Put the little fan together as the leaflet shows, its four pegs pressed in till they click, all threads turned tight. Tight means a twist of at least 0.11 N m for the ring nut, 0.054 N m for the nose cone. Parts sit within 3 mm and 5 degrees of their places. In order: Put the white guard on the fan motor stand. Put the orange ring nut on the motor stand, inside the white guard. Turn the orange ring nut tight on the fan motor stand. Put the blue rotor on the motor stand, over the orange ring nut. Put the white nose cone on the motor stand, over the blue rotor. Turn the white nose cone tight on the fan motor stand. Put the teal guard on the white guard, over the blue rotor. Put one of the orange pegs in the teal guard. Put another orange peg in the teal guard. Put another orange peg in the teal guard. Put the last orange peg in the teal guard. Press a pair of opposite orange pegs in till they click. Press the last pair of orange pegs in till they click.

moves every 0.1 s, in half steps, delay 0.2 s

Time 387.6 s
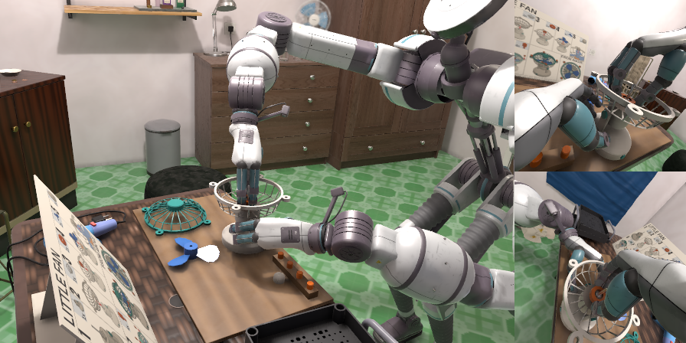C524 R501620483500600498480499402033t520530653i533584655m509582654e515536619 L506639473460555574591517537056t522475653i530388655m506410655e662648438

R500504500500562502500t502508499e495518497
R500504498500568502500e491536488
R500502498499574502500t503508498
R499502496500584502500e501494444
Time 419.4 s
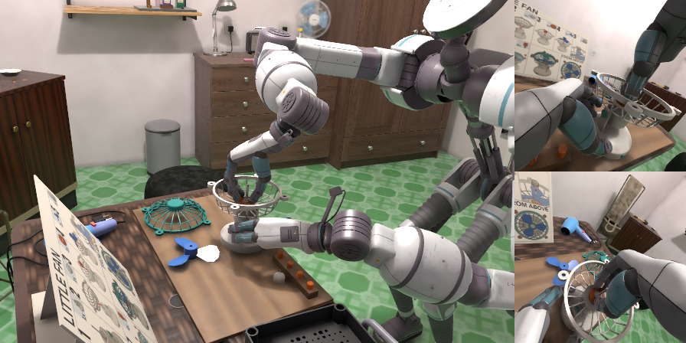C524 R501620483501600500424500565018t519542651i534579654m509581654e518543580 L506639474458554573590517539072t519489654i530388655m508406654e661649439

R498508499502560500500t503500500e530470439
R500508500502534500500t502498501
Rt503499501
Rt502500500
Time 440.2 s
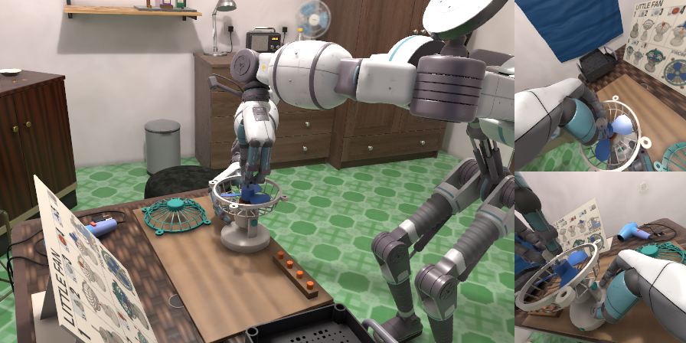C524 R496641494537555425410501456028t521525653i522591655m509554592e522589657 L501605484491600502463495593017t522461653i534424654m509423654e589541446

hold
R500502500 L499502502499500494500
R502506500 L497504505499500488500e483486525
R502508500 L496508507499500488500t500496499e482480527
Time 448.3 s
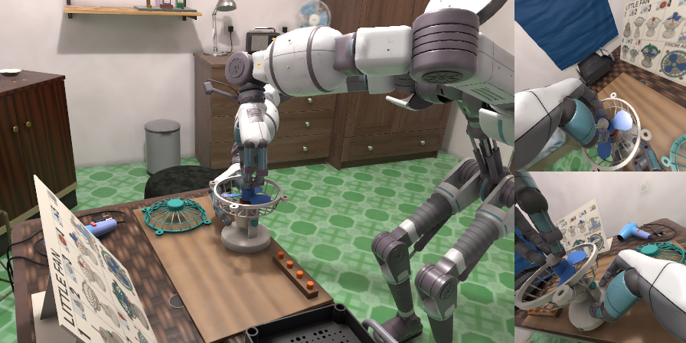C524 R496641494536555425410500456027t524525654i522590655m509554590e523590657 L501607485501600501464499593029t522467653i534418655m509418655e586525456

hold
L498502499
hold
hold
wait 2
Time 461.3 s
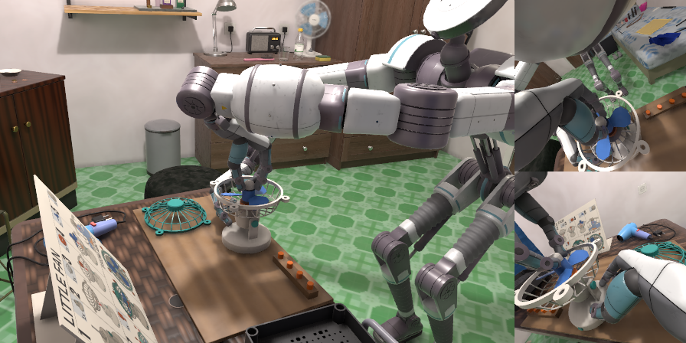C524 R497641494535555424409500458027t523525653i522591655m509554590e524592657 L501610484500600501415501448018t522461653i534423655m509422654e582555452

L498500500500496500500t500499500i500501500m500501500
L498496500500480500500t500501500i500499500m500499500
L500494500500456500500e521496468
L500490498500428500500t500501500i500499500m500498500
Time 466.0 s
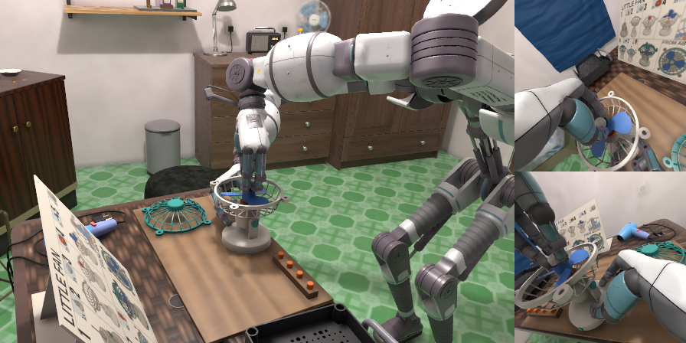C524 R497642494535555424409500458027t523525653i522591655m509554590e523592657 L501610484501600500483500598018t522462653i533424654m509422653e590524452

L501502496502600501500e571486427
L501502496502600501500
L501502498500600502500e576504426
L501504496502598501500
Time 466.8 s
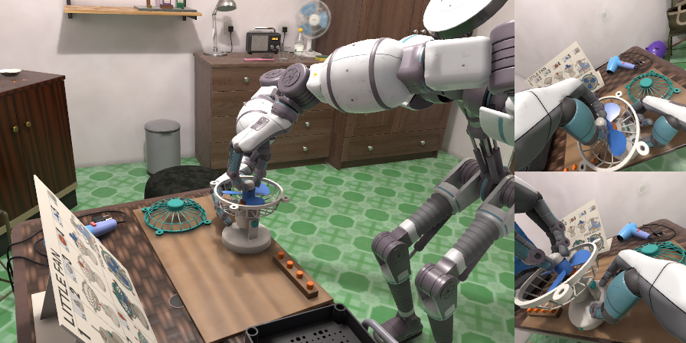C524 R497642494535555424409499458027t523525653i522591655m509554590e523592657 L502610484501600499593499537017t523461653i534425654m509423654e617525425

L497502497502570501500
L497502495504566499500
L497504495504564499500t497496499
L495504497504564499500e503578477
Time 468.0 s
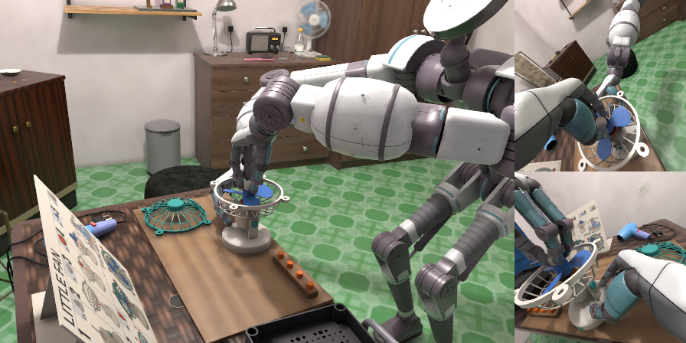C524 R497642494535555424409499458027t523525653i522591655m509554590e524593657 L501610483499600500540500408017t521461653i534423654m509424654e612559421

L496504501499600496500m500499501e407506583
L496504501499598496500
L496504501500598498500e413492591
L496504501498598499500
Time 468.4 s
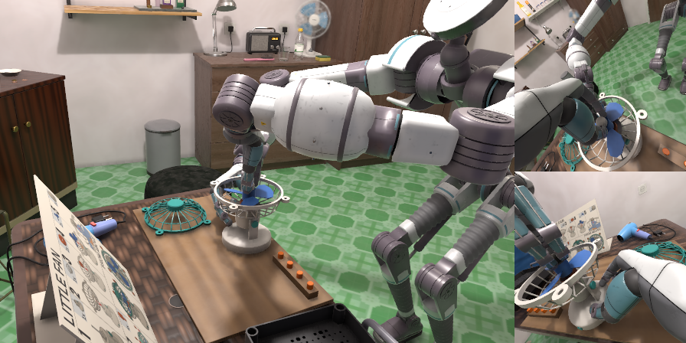C524 R497642494535555424409499458027t523525653i522591655m509554590e524593657 L501610483499600501473501404016t521461653i534423655m509424654e595561436

L496504501497584497500e439470579
L498504500497564497500e459456558
L498504500495538497500
hold
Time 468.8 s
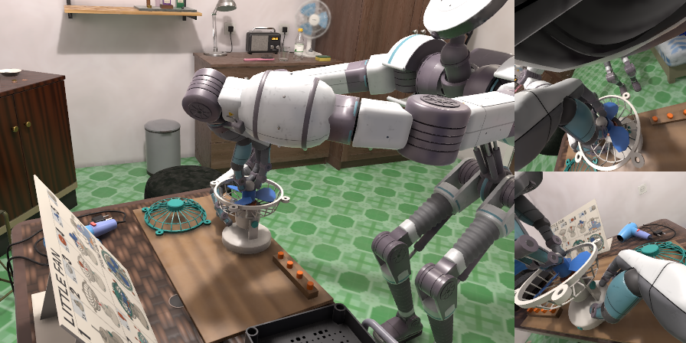C524 R497642494535555424409499458027t523525653i523591655m509554590e524593657 L501610483500600502422501438016t521460653i534423655m509424654e583556450

L498504499498504499500
hold
hold
Lt500498499i500503499
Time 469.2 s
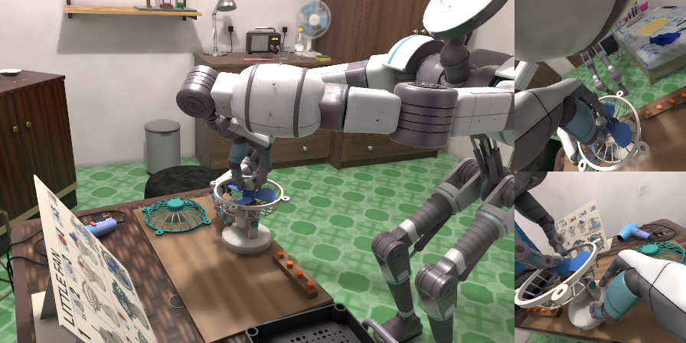C524 R497642494535555424409499458027t523525653i523591655m509554590e524593657 L501610483500600501415501448016t521460653i534423655m509424654e582555452

L500502498500496500500t500499500i500501500m500500501
L500500498500478500500t500501500i500499500m500499500e509494485
L500496498500454500500
L500492498500424500500t500501500i500499500m500498500
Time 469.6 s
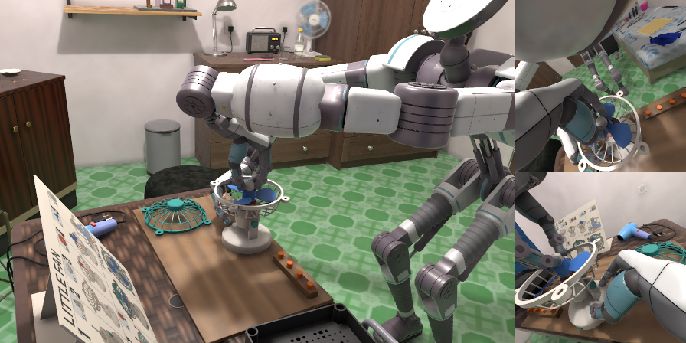C524 R497642494535555424409499458027t523525653i523591655m509554590e524593657 L501610484500600501418501443018t521461653i534422655m509424654e583555451

L500490498500402500500t500501500i500499500m500499500e566500418
L501492496502390500500t500504500i500496500m500496500e584492405
L501496498502388501500i499495500e594486405
L501498498502388501500i500497500m500497500
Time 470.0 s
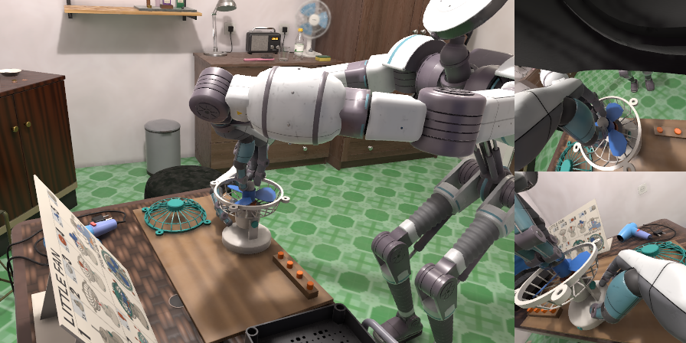C524 R497642494535555424409499457027t523525653i523591655m509554590e524593657 L501608483501600499467499406022t520463653i534420655m509421654e594554437

L502500500503390503500t501502500m500498500e600474420
L502500501503398503500
L502500501503406503500e577448454
L500498502503416503500e558432476
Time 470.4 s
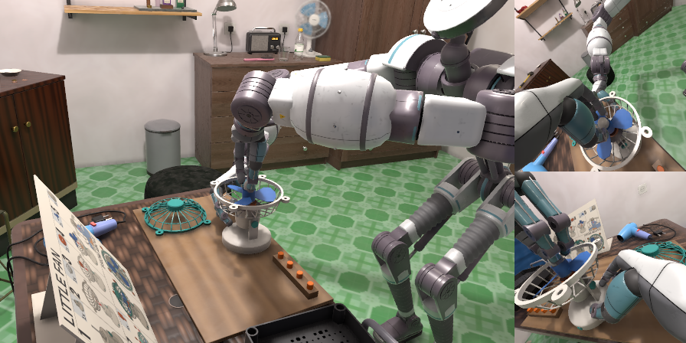C524 R497642494535555424409499458027t523525653i523591655m509554590e524593657 L501609483502600498541498409029t521466653i534417655m509418654e613548422

L500500502503426503500
L500498502503434503500
L500502500500436502500e520416514
L500500500500438502500
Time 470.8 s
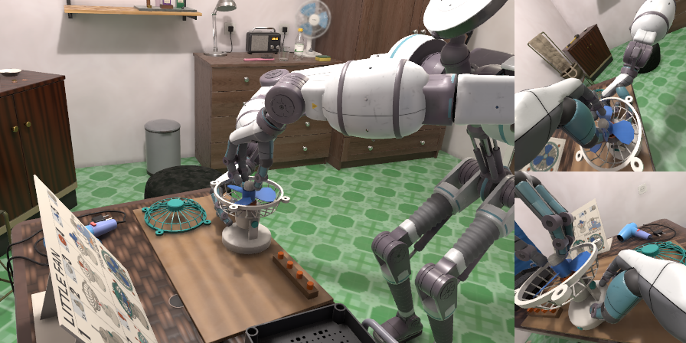C524 R497642494535555424409499457027t523525653i523591655m509554590e524592657 L501608483501600500585499448029t521467653i534417655m509418654e622534419

L500500502500440500500e500430527
L500502502500440500500e496470516
L498502499498438500500e492508502
L498502499498430500500e483536496
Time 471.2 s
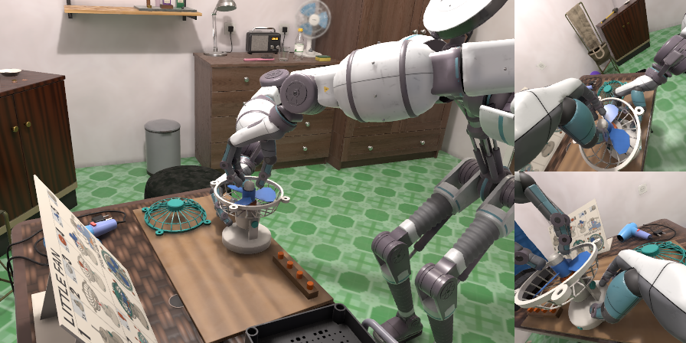C524 R497642494535555424409499457027t523525653i523591655m509554590e524593657 L502609484501600501599499488029t521467653i534417655m509418654e623522423

L498502499498420500500e467526510
L499502502498410500500
L497500505498400499500e430474560
L497500503498392499500
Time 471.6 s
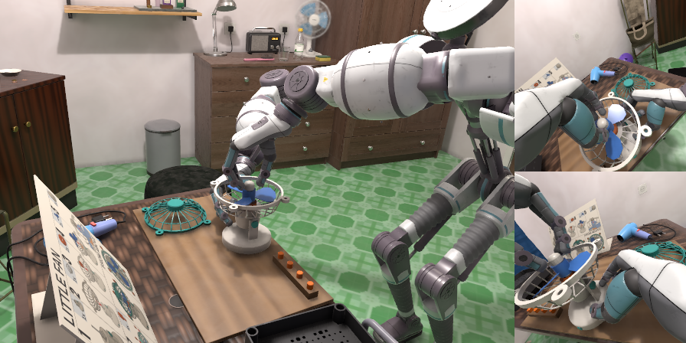C524 R497642494535555424409499457027t523525653i523591655m509554590e524592657 L502609483501600501593499537029t521467653i534417655m509418654e617526425

L496500501496390499500e412478585
L496502501495388497500e411488590
L496500501495388497500
L499500502497400497500e426510578
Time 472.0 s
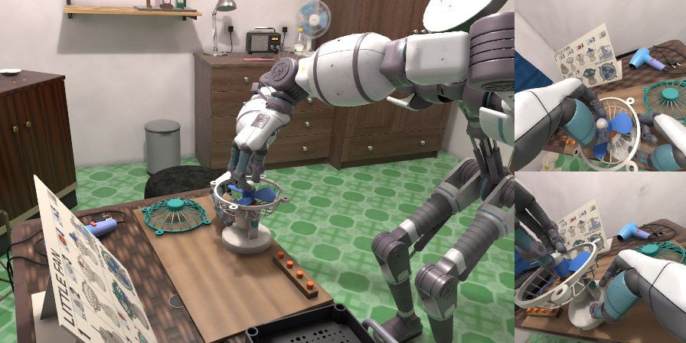C524 R497642494535555424409499457027t523525653i523591655m509554590e524592657 L501609484500600502542498591029t521467653i534417655m509418654e601522440

L498504500497422497500
L498502500497450497500
L500502500499476496500
L500500500500492498500
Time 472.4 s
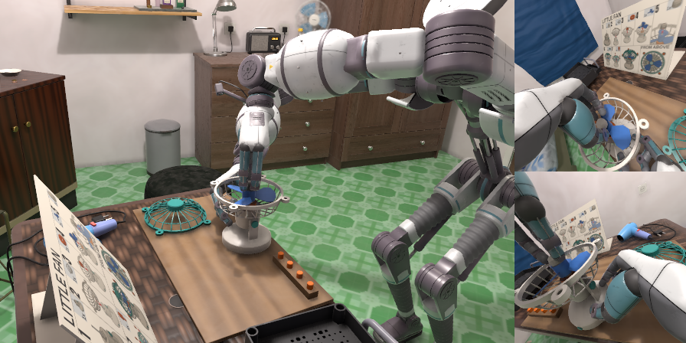C524 R497642494535555424409499457027t523525653i523591655m509554590e524593657 L501609484501600501484500599029t521467653i534417655m509418654e590525451

hold
hold
hold
R501508498 L500508498t500496500i500504500m500502501
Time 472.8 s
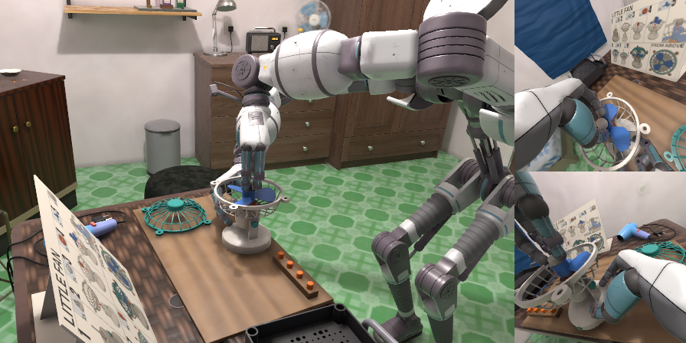C524 R497642494535555424409499457027t523525653i523591655m509554590e524592657 L501608484501600500483500599029t521467653i534417655m509418654e589525452

R501504498 L500512498t500495500i500506500m500504501
R505504495502502500500 L500512498500502500500t500495500i500506500m500505500
R507506494502504500500 L500508498500506500500t500499500i499501500m500502500
R507510496 L500504498500522500500t500497499i499502499m500502499
R505512495 L500502498500542500500e523484478
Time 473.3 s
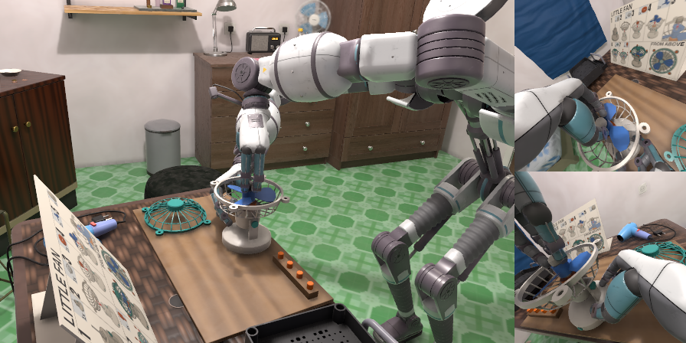C524 R497641493534555424409500459027t522525653i522591655m509554590e524594657 L501610484501600500485500599020t521462653i534423655m509422655e589526451

L500502498500568500500
L501502498500588500500e559482440
L501502498502598501500
L501500498502600501500e578498423
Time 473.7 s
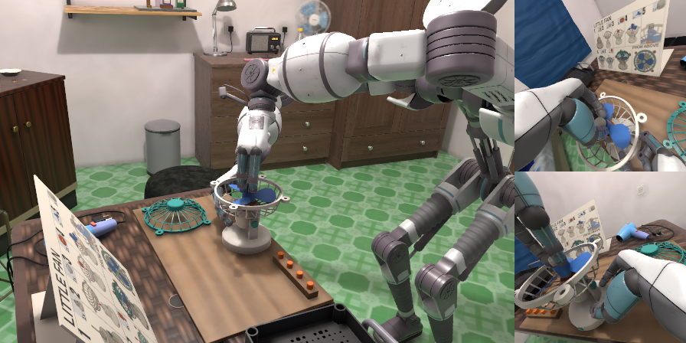C524 R497641493534555424409499459027t523525653i522591655m509554590e524594657 L501611484502600499528500596018t522461653i533424654m509422654e596523444

L501500498502600501500t500497500i500501500
L501500498502600501500m500501500e579516427
L499502496504598501500
L499500496504594501500t499497499i500502500m500502499e566526443
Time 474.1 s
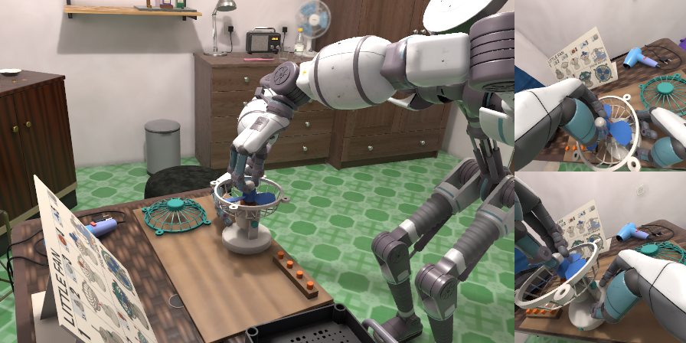C524 R497641493534555424409499459027t523525653i522591655m509554590e524595657 L502611484502600499578499562018t522461653i533424654m509422654e611524430

L499502496502584501500t499496499e550514461
R503512497 L499502496502574501500
L497502497504568501500m500502500
L497502495504566499500e517538477
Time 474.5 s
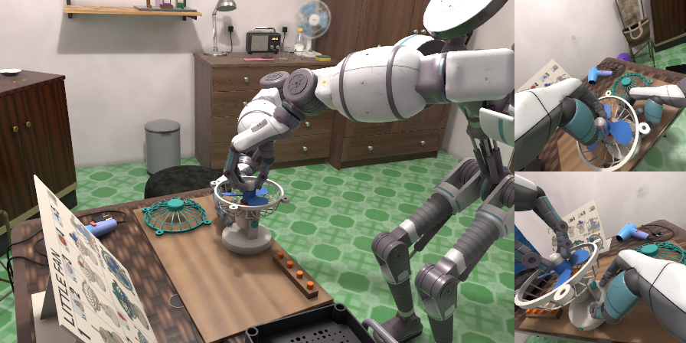C524 R497641493534555424409499459027t523525653i522591655m509554590e524594657 L502611484501600498600499498017t522461653i533425654m509422654e621528422

R503512495501500498500 L497502495502566500500e505558480
Re499504496 L495502497502564500500e499594478
L497502497504566499500
L497502495504570499500
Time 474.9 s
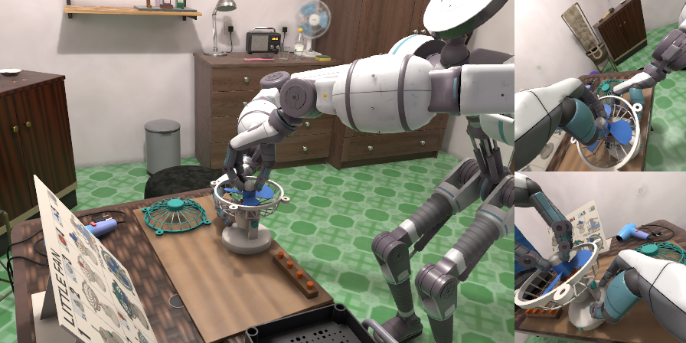C524 R497641493534555424409499460027t523525653i522591655m509554590e524595657 L502611484501600498591499459017t523461653i533425654m509423654e623540417

L495502497502572500500
L493502498501578498500
L496502499501586498500
R503512497 L496502499501594498500t497496499e424538552
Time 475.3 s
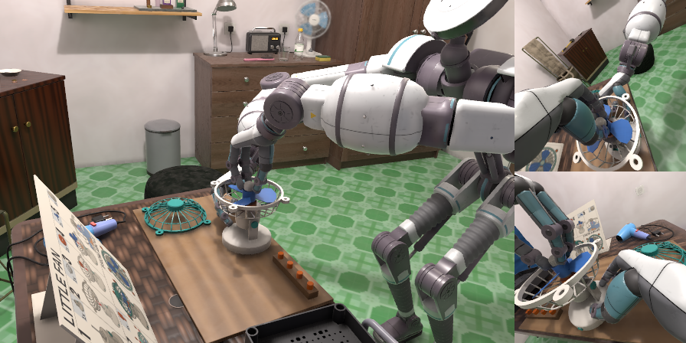C524 R497641493533555424408499460028t523525653i522591655m509554590e524595657 L502610483500600499561500421017t523461653i533425654m509423654e617555418

L496502501501598498500
L494502501501586498500e421510565
L496502501500568498500t497496499
L496500501500542498500
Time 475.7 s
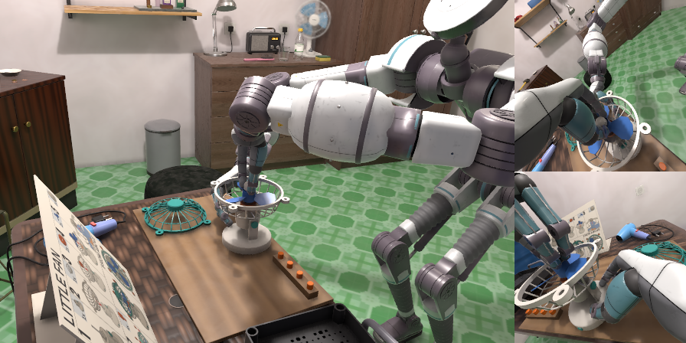C524 R497641493533555423408499460028t523525653i522591655m509554590e524595657 L501610483499600501500501400017t522461653i534424655m509424654e602561429

hold
hold
hold
L498502500500510498500
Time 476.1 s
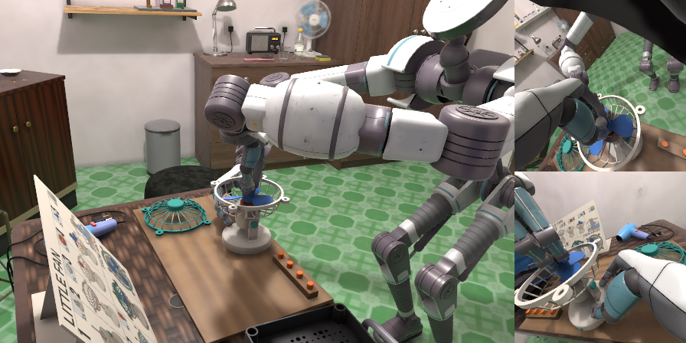C524 R497641493533555423408499460028t523525653i522591655m509554590e524595657 L501610483500600501476501403017t521462653i534424655m509424654e597561433

L498502500500520498500t499491498i499505499m500503499
L496502501500534500500t500486496i499508498m500506498
L496502501500546500500t500483495i499509497m499507497e461492543
L496502501500554498500t500482495i499510497m499508497
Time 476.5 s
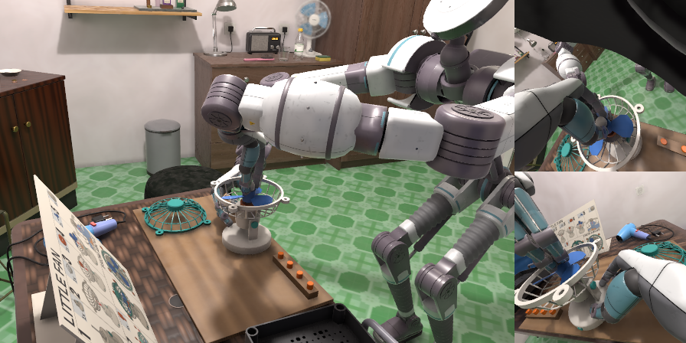C524 R497641493533555423408499460027t523525653i522591655m509554590e524595657 L501610483500600501467501406016t522461653i534424655m509424654e594562436

L499502502498556499500t499483495
L499502502498556499500i498510497
L498502500498554499500e466476547
L498502500498546499500e475464539
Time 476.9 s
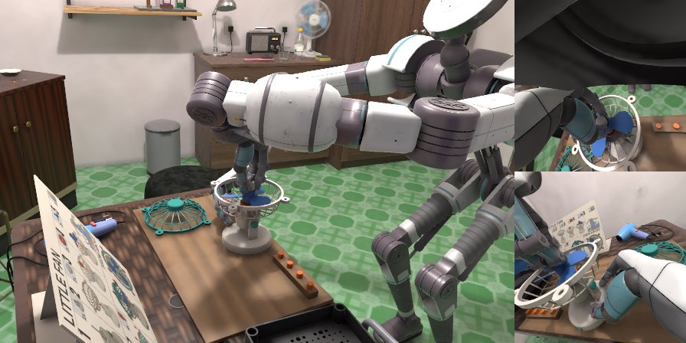C524 R497641493533555423408499460027t523525653i522591655m509554590e524595657 L501611483500600501435501424015t524460653i534425655m508425654e586560446

L498502500498536499500t495483494e483462531
L498502500500522500500
R503512497501500498500 L498502499500510500500
Lt493483494
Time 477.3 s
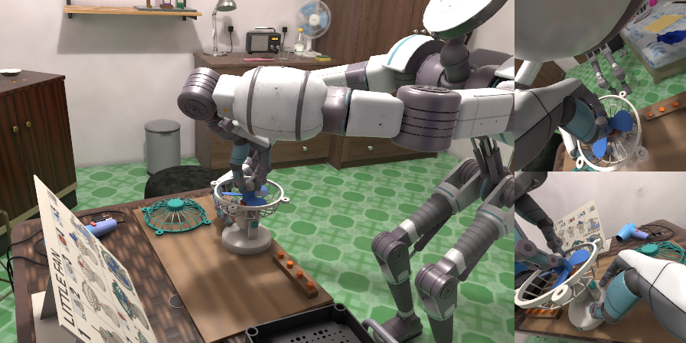C524 R497641493533555423408499460027t523525653i522591655m509554590e524595657 L501611483500600501416501445015t526460653i534424655m508426654e582554451

hold
hold
L498500500t496491498i499506499m500503499
Lt501500500i499500500m500501500
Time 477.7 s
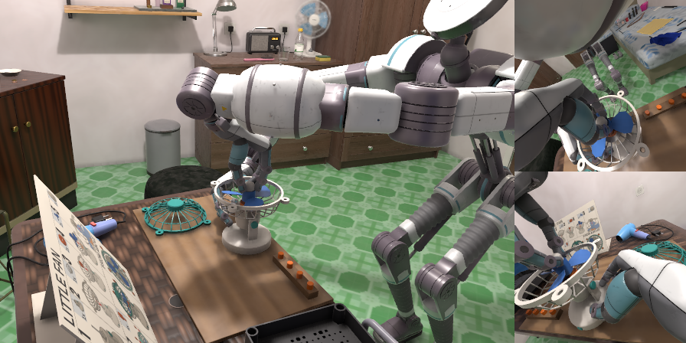C524 R497642493533555423408499460027t523525653i522591655m509554590e524596657 L501611483500600501415501447015t526460653i534424655m508425654e582554452

L498496500t500501500i500499500m500499500
L498490500
L498478500t499500500i500500499m500498500
L498470500t500501500i500499500m500498500
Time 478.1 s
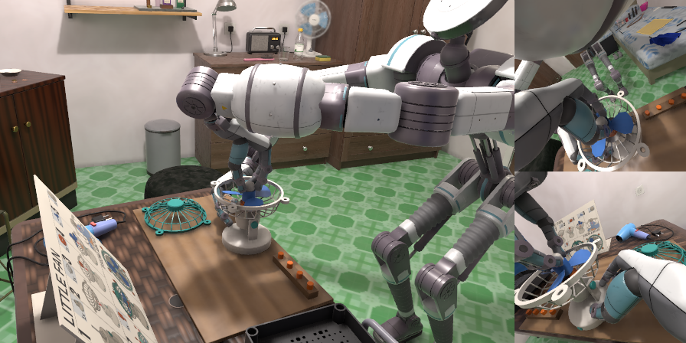C524 R497642493533555423408499460027t523525653i522591655m509554590e524596657 L501609483500600501415501447019t526462653i534422655m508424654e582554452

L498472499t500504500i500495500m500495500e499480504
L500480498t498508500i500492500m500491500
L500490498t497510500i500490499m501489500
Lt496508500m501491500
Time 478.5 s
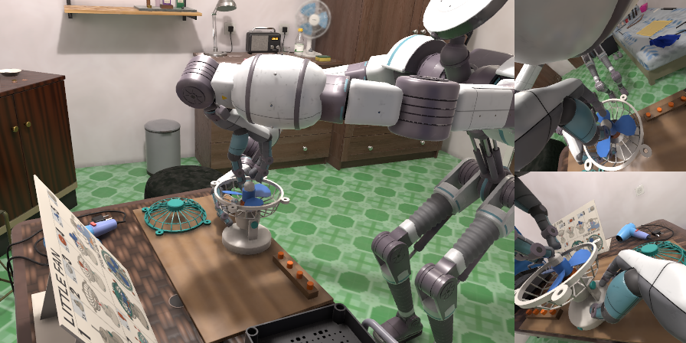C524 R497642493533555423408499460027t523525653i522591655m509554590e524596657 L501604483500600501415501447027t526466654i534417655m508419654e582551452

hold
Li500498500
hold
hold
